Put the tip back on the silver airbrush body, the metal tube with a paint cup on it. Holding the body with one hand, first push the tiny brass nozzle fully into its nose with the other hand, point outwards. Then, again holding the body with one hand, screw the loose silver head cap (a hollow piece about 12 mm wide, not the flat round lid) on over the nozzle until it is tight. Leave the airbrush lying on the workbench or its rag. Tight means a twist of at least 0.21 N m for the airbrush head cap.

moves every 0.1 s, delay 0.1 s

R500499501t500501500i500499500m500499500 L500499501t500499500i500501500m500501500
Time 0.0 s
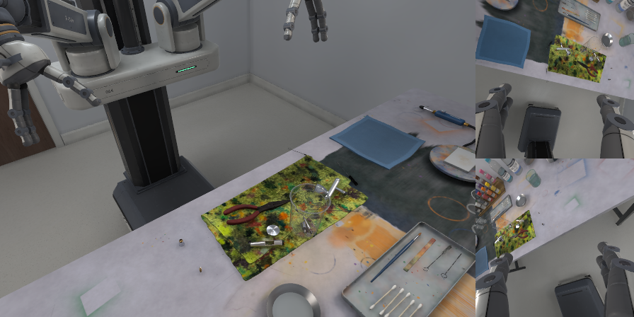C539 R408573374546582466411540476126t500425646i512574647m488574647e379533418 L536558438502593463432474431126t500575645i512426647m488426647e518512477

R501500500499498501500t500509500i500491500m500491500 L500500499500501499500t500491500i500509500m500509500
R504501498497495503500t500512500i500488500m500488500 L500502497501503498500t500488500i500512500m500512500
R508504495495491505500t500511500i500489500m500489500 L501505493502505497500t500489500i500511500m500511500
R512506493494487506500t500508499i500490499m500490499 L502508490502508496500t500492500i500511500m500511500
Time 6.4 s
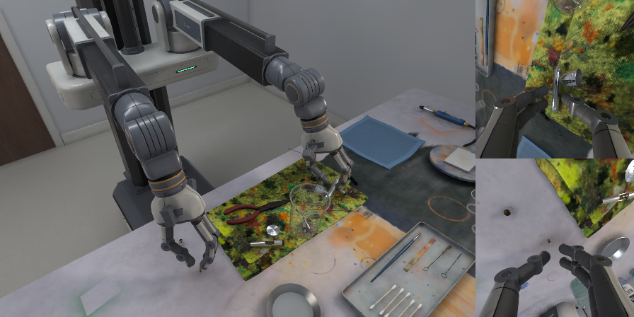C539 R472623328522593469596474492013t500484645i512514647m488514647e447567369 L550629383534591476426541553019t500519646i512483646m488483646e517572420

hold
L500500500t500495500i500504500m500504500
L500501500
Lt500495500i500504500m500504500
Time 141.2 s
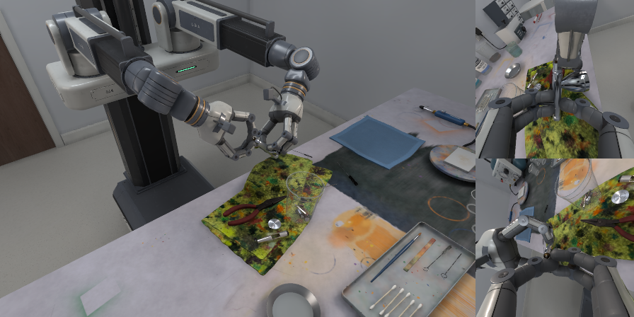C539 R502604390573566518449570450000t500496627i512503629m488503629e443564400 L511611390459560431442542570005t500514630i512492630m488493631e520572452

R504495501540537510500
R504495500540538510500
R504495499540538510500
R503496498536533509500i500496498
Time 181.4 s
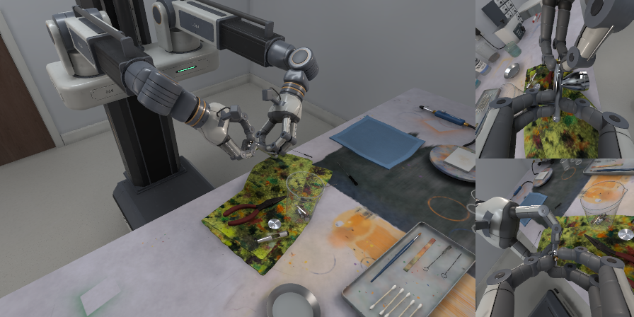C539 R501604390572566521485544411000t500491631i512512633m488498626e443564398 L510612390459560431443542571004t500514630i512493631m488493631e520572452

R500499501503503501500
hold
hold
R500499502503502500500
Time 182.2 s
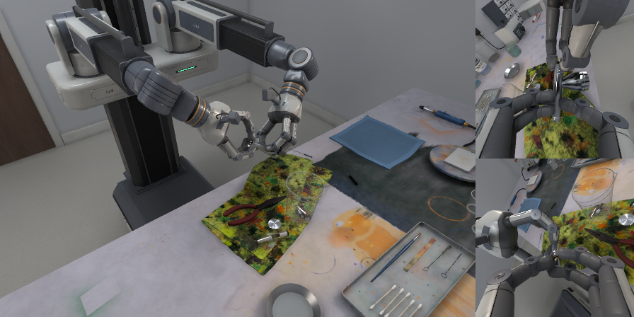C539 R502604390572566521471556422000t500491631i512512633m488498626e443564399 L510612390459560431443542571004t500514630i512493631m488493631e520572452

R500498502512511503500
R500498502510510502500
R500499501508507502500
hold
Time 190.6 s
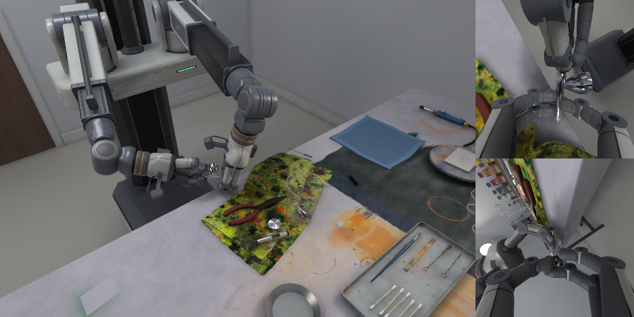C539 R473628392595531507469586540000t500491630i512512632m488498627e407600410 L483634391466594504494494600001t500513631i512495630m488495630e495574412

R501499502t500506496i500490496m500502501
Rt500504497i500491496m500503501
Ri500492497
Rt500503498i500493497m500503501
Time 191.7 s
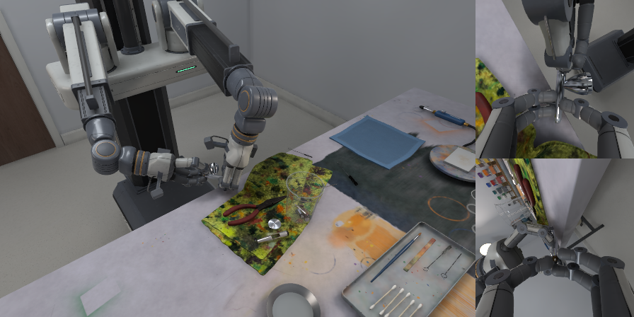C539 R473628392595531507469586540000t500489630i512511631m488502628e407600411 L483634391466594504494494600001t500513631i512495630m488495631e495574412

R501499501t500495500i500505500m500510501
Ri500501499
Rt500499499i500499499m500508501
Rm500504501
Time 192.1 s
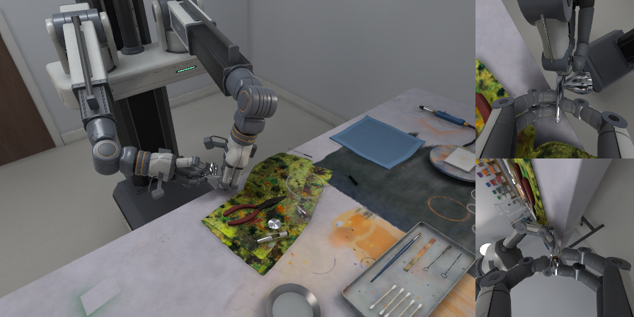C539 R473628392595531507469586540012t500484630i512516631m488511629e407600411 L483634391466594504494494600001t500513631i512495631m488495631e495574412

hold
Rm500501501 Lt500479479m500514494
hold
hold
hold
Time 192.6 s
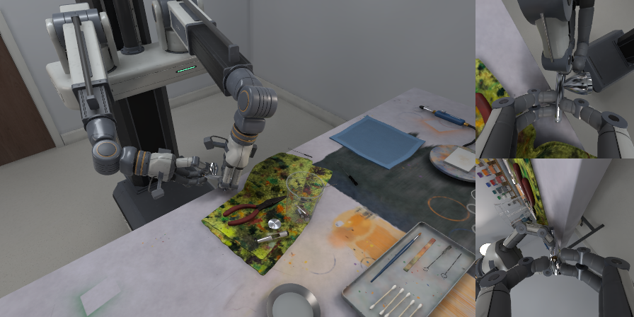C539 R473628392595531507469586540012t500485629i512515631m488514630e407600411 L483634391466594504494494600001t500513631i512495631m488495631e495574412

R500498500t500505500i500495500m500495500
R500497500
Ri500495500m500495500
Rt500504500i500499500m500495500
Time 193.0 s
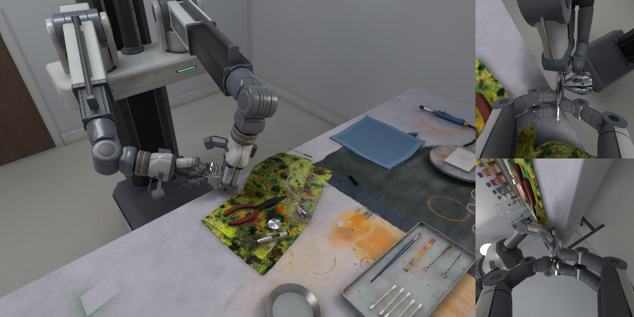C539 R473628392595531507469586540008t500487629i512513631m488512631e407600410 L483634391466594504494494600001t500513631i512495631m488495631e495574412

Rt500499500m500495500
Rt500502498i500496498m500498499
Rt500508493i500490494m500494495
Rt500514489i500486491m500490492
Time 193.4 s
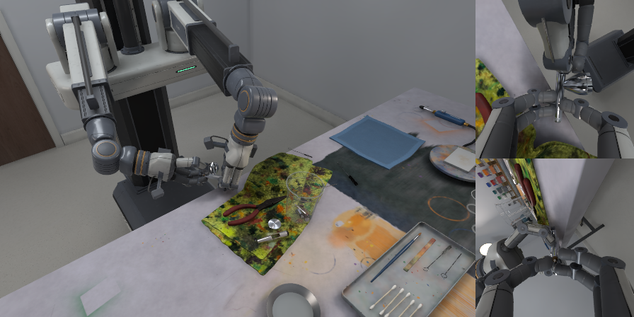C539 R473627392595531507469586540003t500489629i512512631m488506630e407600410 L483634391466594504494494600001t500513631i512495631m488495631e495574412

R500499501503500500500t500515489i500485491
R500498501505501500500t500516489i500483490m500493496
R500498501508503500500i500482490m500495498
R500498501511504500500
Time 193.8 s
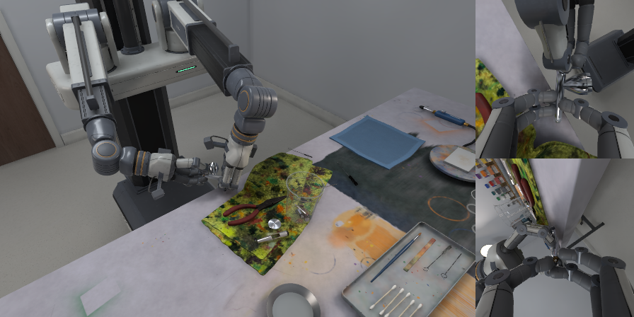C539 R473628392595531508469585543000t500490629i512512631m488500625e407600410 L483634391466594504494494600001t500513630i512495631m488495631e495574412

R500498501513504500500
R500498500512503500500t500517487i500480488m500494496
R500499500510503500500i500479487 Li500514492m500515491
R500499500507502500500t500518486i500478486m500493495 Lt500481485i500517490m500519486
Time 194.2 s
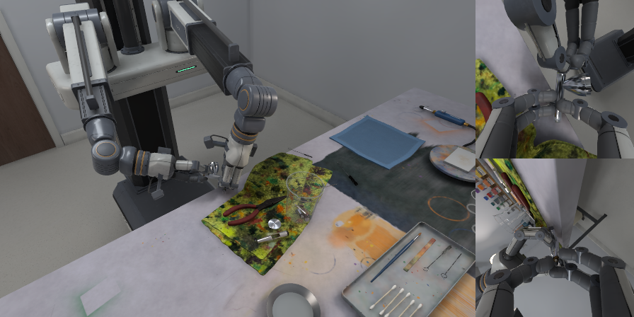C539 R473627392595530508471576558000t500491629i512513632m488499626e407600410 L483633391467594504494494600000t500509626i512495632m488495633e495574412

R500499500504501500500i500477486m500492495 Lt500490498i500515489
R500498500 Lt500498509i500512492m500508495
R500498500500501500500
L499498502t500500507
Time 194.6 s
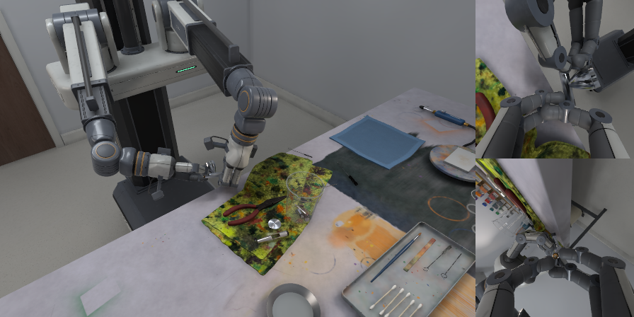C539 R473627392595530509472572563000t500491629i512513633m488498626e407600409 L483634390466594504494494600000t500492614i512505627m488507625e495574412

Lt500500505m500508494
L499498502
L500494501t500500505
L502489501
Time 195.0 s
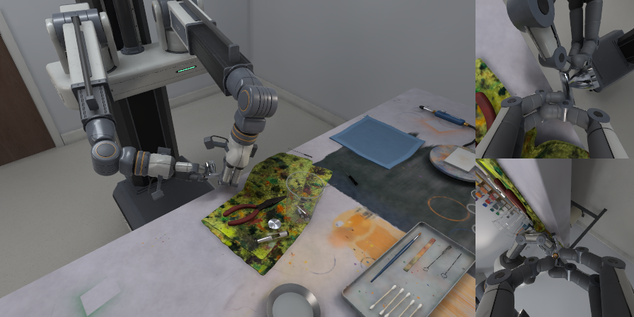C539 R473627392595530508472572564000t500491629i512513633m488498626e407600410 L483633390466594504494494600000t500492616i512505628m488506627e495574412

Rt500518487i500476485 L504486501
Rt500517488m500493495 L505485501t500500505m500508493
Rt500513492i500479487m500496498 L503489501t500515513i500490503m500490503
Rt500509494i500481488m500499499 L501495501
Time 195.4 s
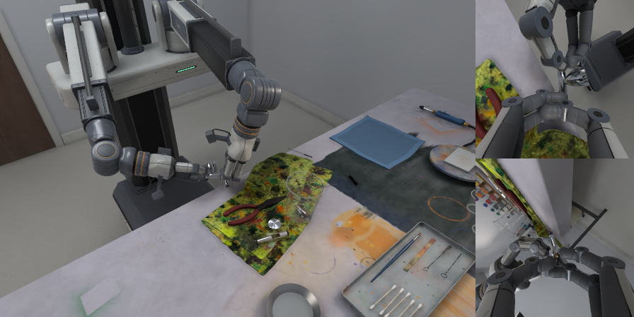C539 R473627392595530508472572564000t500492629i512514634m488498627e407600410 L484628390466594504494494600000t500492616i512506628m488506627e496570412

Rt500507496i500483490m500500499 Lt500514513
Rt500508495
Rm500499500 Lt500506507i500499499m500498499
L500499502500499499500t500507508i500499500m500498500
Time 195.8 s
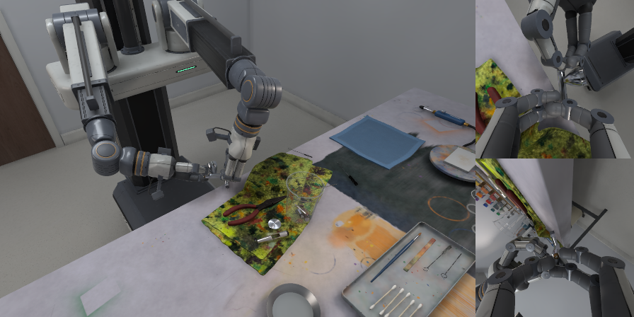C539 R473627392595530508472572563000t500492630i512513634m488499627e407600410 L485628390466594504494494600000t500497621i512499630m488500630e497569412

L499498505501495497500t500513508i500493500m500492500
L498498507501491496500t500520509i500485501m500485501
L497498508501490495500t500523510i500486500m500483501
L497499508501490495500t500521509i500485501m500485501
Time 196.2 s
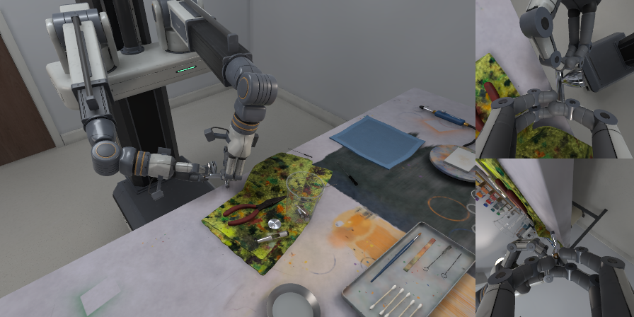C539 R473627392595530508472572563000t500492630i512513634m488499628e407600410 L484628392470595502485493599000t500506625i512492630m488492630e495569414

L497498508501490495500t500510502m500491501
L498498508501490495500
L498498508501490495500m500498500
L498499507501492496500
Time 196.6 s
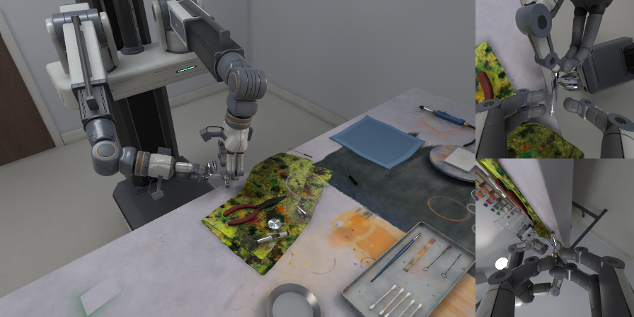C539 R473627392595530508472572563000t500492630i512513634m488499628e407600410 L483628395477597500471493595023t500521630i512481631m488481631e490568419

Rt500508495i500483489m500499499 L499498504501495497500
L500498502
L500498501500500500500
L499499501
L500501500499502500500
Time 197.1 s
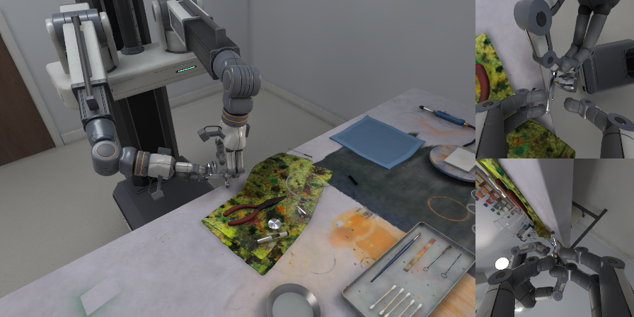C539 R473627392595530508472572563000t500492630i512513634m488499628e407600410 L483628396480598500465493593024t500521630i512480631m488480631e488567421

L500506498498507499500
L501509496497509499500
L500509497
L499508500499502500500
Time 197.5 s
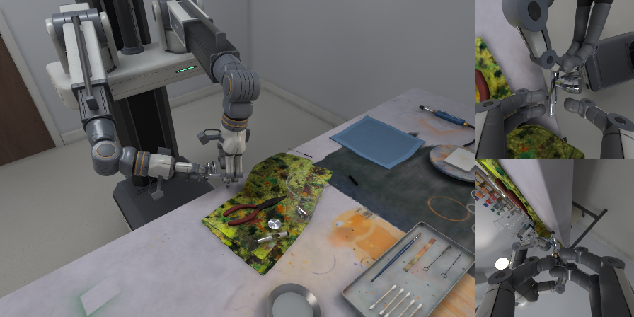C539 R473627392595530508472572563000t500492630i512513634m488499628e407600410 L484631395481598499473496596024t500521630i512480631m488480631e488569420

L498507501
L498505501
hold
hold
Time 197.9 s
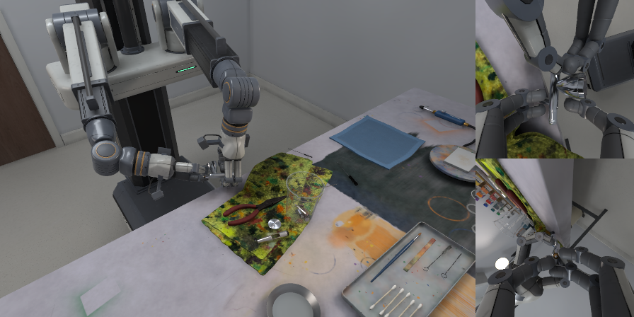C539 R473627392595530508472572563000t500492630i512513634m488499628e407600410 L483634395481598499474496596024t500521630i512480631m488480631e487572420

hold
Rt500507496i500482488 Lt500494500i500505500m500505500
hold
Lt500494500i500505500m500505500
Li500505500m500505500
Lt500497500i500505500m500505500
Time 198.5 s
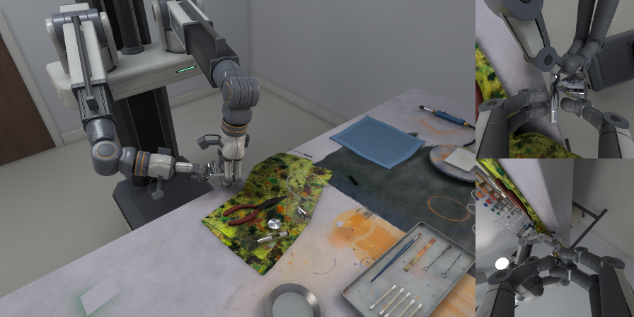C539 R473627392595530508472572563000t500491631i512513634m488499628e407600410 L483634395481598499474496596014t500516630i512485631m488485631e487572420

Lt500497500i500506500m500505500
Lt500501500i500501500m500505500
Lt500499498i500503498m500502499
Lt500491493i500508494m500507495
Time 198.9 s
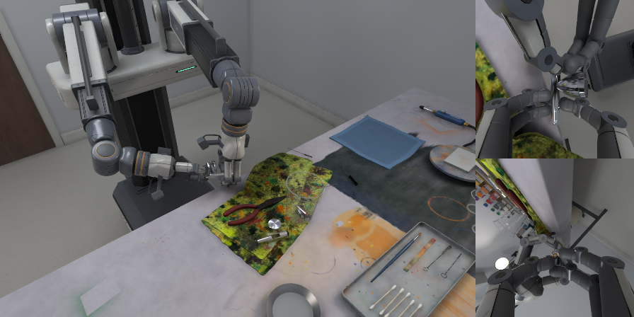C539 R473627392595530508472572563000t500491631i512513634m488499628e407600410 L483634395481598499474496596009t500514631i512488632m488489631e487572420

Lt500483488i500514491m500512492
Lt500482487i500515490m500514491
Rt500509495i500481487m500498498 Lt500484489i500515491
Rt500512493i500480485m500496497 Lt500484490i500516491m500515492
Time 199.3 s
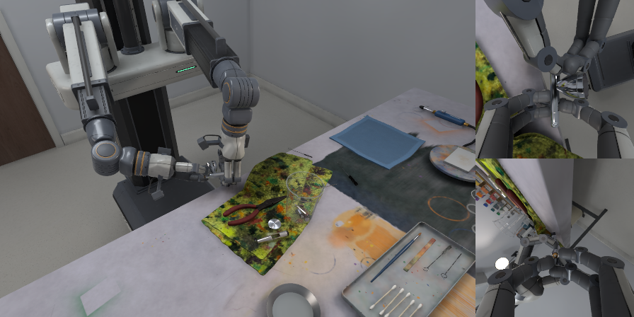C539 R473627392595530508472572563000t500491631i512512633m488499628e407600410 L483634395481598499474496596005t500512627i512489630m488490630e487572420

Rt500513492i500479485
Rm500495497
Rt500508495i500482487m500498498
Rt500508496m500499499
hold
Rt500510495i500481487m500497498
Rt500512493i500479485m500496497
Rt500513491i500479484m500495496
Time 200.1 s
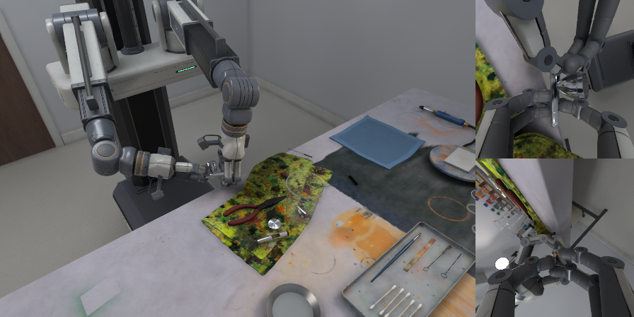C539 R473627392595530508472572563000t500491631i512512633m488499628e407600410 L483634395481598499474496596005t500512628i512489630m488490630e487572420

Rt500510494i500480486m500497498
Rt500508496i500482488m500499499
hold
Rt500510494i500481486m500497497
Rt500512493i500479485m500496497
Rt500511493i500481488
Rt500505497i500492495m500498498
Rt500499500i500501500m500501500
Rt500498500i500502500m500502500
Rt500496500i500504500m500504500
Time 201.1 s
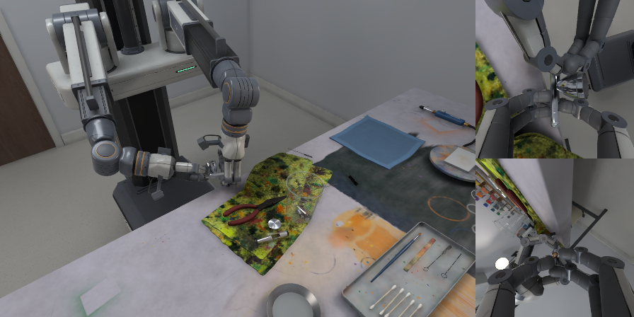C539 R473627392595530508472572563000t500491631i512513633m488499628e407600410 L483634395481598499474496596005t500512628i512489630m488490630e487572420

Rt500495500i500505500m500505500
Rt500490501i500509499m500514502 Lt500484490i500516490m500515490
Rt500493499i500504498m500515502
Ri500501498m500515503
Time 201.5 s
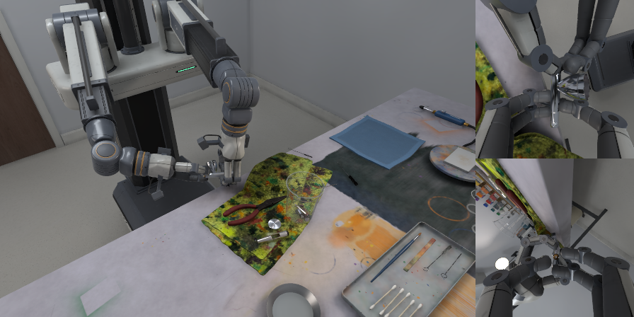C539 R473627392595530508472572563009t500485631i512518633m488504628e407600410 L483634395481598499474496596005t500512628i512490630m488490630e487572420

Rm500512502
Ri500498499 Lt500489494i500511495m500508498
Rm500502500 Li500507498
Rm500498500 Lt500490495i500507498m500509498
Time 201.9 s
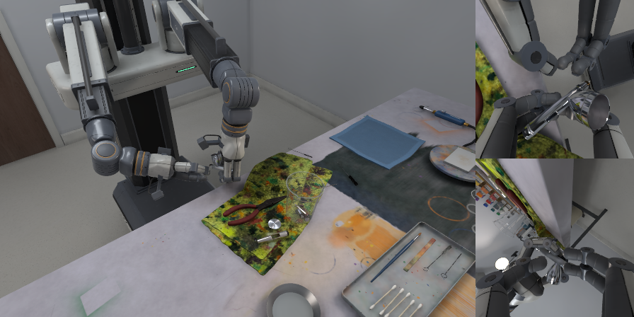C539 R473627392595530508472572563022t500481630i512519631m488520631e407600410 L483634395481598499474496596000t500502623i512500624m488499624e487572420

Lt500489494i500509496m500511496
Lt500488493m500511495
Lt500488492i500510494m500512494
Lt500487491
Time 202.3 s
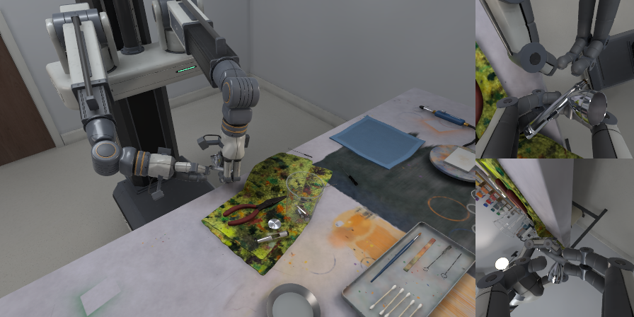C539 R473627392595530508472572563020t500481630i512518631m488518630e407600410 L483634395481598499474496596000t500501625i512501627m488499627e487572420

Li500511493m500512493
R495497501 L501495501m500512493
R489494501 L502492501
R483491502496499499500 L503487501t500487490m500513493
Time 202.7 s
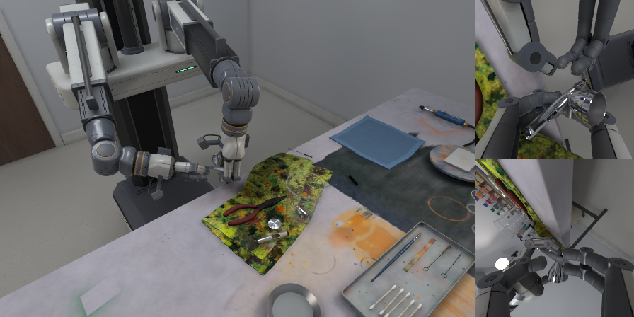C539 R473627392595530508472572563020t500481630i512518631m488518630e407600410 L483634395481598499474496596000t500501626i512502627m488500628e487572420

R480489503490497497500 L504483502i500511493
R487490503481495495500 L508483502500497500500
R499493504473493493500 L511486503500494500500t500487490m500512492
R507496504469492491500 L513490502500492500500
